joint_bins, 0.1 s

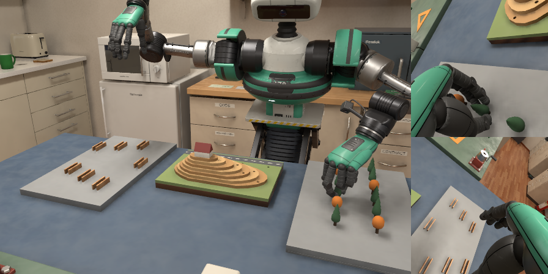R joints 119 86 -66 110 -89 97 -156, 431 -392 323, 0 -1 -100, 100 0 0, 96, tips 15 -12 123, 21 106 124, 4 106 125, -13 107 122, -28 104 102. L joints 62 55 -47 97 79 -66 -13, 571 217 42, 0 0 -100, -71 70 0, 13, tips 15 -33 125, 24 -60 126, 7 -61 125, -10 -41 66, -21 -39 59. Torso joints 200. Base. Camera 1365 198 453, -87 -34 -35, -36 93 -2

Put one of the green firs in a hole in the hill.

128 128 128 128 128 128 128 255 128 128 128 128 128 128 128 128 128 128 128 128 128 128 128 128 128 128 128 128 128 128 30 128 127 127 128 130 127 128 128 128 128 128 128 128 128 128 128 128 128 128
